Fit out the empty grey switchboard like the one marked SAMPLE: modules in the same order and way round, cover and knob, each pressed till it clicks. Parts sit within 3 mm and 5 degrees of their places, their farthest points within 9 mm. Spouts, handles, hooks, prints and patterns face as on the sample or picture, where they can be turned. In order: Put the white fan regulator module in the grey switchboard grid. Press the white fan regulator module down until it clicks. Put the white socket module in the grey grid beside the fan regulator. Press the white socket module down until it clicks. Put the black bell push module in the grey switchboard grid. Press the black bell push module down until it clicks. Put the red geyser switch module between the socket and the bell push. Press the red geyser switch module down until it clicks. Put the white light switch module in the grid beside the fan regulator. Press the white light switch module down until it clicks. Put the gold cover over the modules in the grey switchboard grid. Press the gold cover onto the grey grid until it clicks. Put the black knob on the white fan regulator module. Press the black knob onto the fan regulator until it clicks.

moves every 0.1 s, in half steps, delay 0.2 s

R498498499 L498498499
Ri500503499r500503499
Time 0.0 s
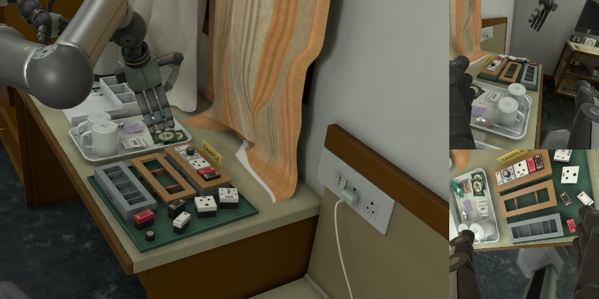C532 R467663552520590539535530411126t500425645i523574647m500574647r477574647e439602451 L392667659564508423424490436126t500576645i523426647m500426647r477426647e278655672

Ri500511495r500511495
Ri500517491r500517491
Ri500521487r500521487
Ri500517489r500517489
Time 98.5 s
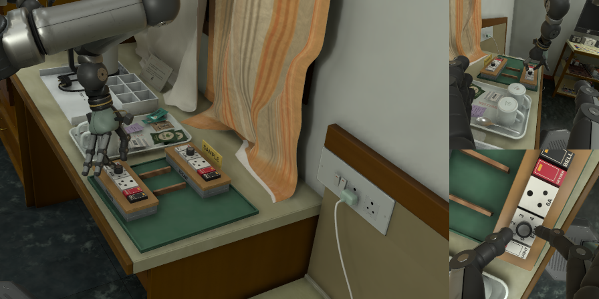C532 R444715570530594483451500413025t500478644i523603629m500521646r477599632e468601548 L391667659564508423424490436126t500576645i523426647m500426647r477426647e278654672

R499500497t500499500m500499500
R499506497t500507498i500498502m500490497r500502498
R499512497t500501500i500499500m500499500r500504497
R500514500t500503499i500499501m500495498
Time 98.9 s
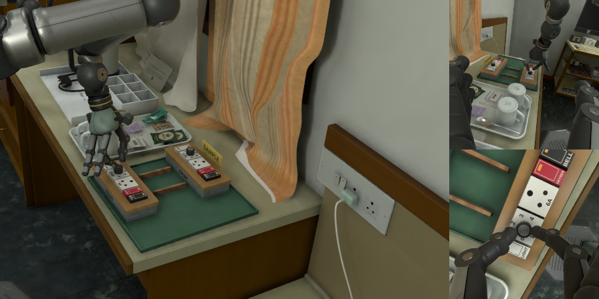C532 R444715570530594483451500413017t500482645i523603629m500516646r477599632e468601548 L391667659564508423424490436126t500576645i523426647m500426647r477426647e278654672

R501516498t500509497i500496503m500487495r500501499
R499516497i500494505r500497503
R500518500m500486495r500494505
R502524501t500509497i500494505m500484494r500494505
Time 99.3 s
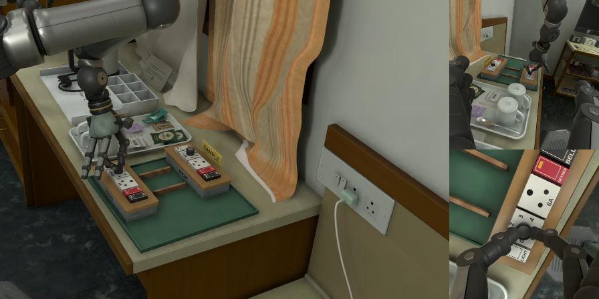C532 R444717570530594483451500413010t500485644i523600631m500513645r477601631e468603549 L391666659564508423424490436126t500576645i523426647m500426647r477426647e278654672

R502528501i500493505m500483494r500494505
R500528500502500501500t500510496i500493505m500482493
Rt500510496i500494504m500480493
Rt500511496i500495503m500479493
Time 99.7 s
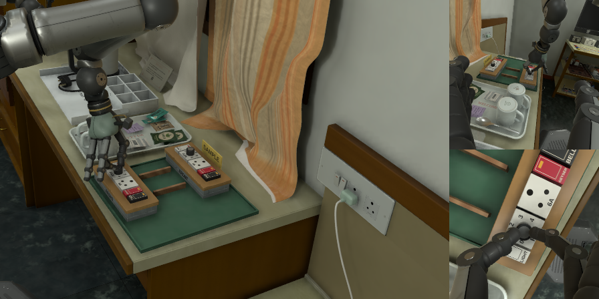C532 R444718570531594483451500413010t500486643i523592637m500514644r477594637e468604550 L391666659564507423424490436126t500576645i523426647m500426647r477426647e278654672

Rt500511496m500478492
R501524498
R501506498t500502499i500503498m500489497r500502498
R501486498t500483503i500511493m500511503r500505496
R500468500t500470502i500513491m500528502r500510492e497470491
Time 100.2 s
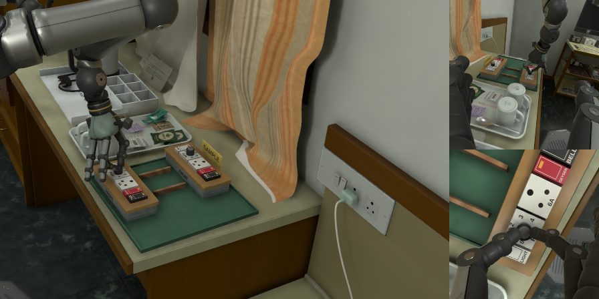C532 R444718570531594483451500413010t500487642i523587641m500514644r477593637e468604550 L391667659564507423424490436126t500576645i523426647m500426647r477426647e279654672

R498452499t500470502i500512491m500531502
R495448496m500522500
R497448497m500509500
R501444498i500502498e484442486
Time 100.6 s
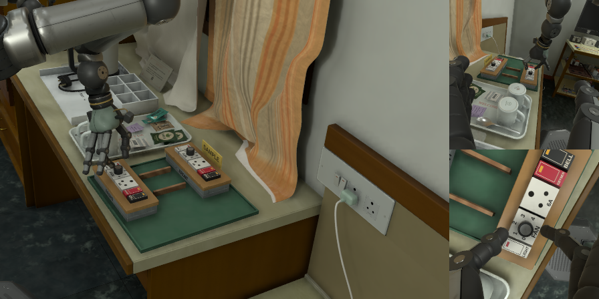C532 R444712570530594483451500413050t500466645i523599633m500534647r477600631e467599548 L392667660564508423424489436126t500576645i523426647m500426647r477426647e278654672

R501442498e480434485
R499454497e486454485
R497474497i500502498
hold
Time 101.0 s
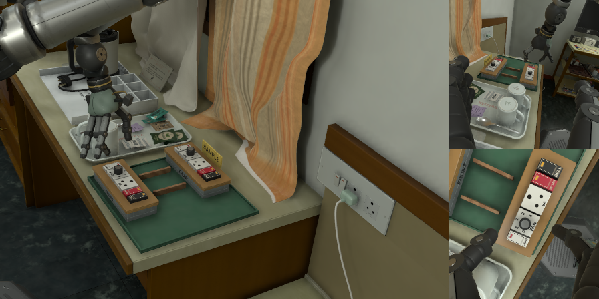C532 R444700570530594484451500413069t500456645i523601630m500543647r477602630e465587543 L391667659564508423424490436126t500576645i523426647m500426647r477426647e278654672

R501498498
hold
hold
hold
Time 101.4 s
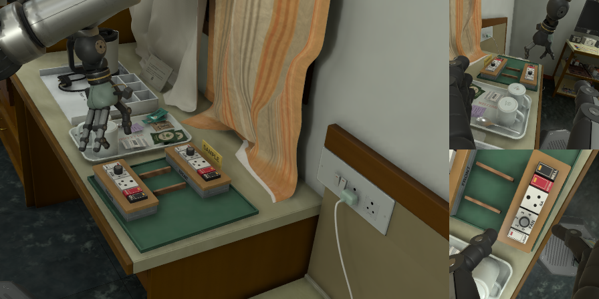C532 R444696570530594483451500413069t500456645i523601631m500543647r477602630e464584542 L391667660564508423424490436126t500576645i523426647m500426647r477426647e278654672

hold
hold
hold
hold
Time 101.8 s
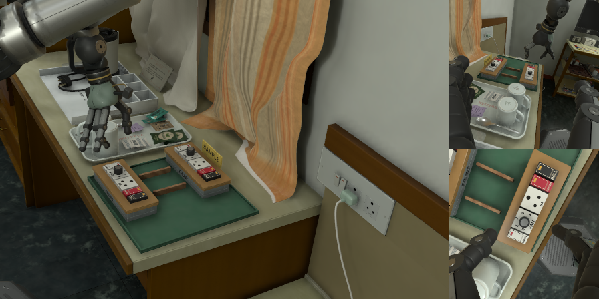C532 R444696570530594483451500413069t500456645i523601631m500543647r477602630e464584542 L391667659564508423424490436126t500576645i523426647m500426647r477426647e278654672

hold
hold
hold
hold
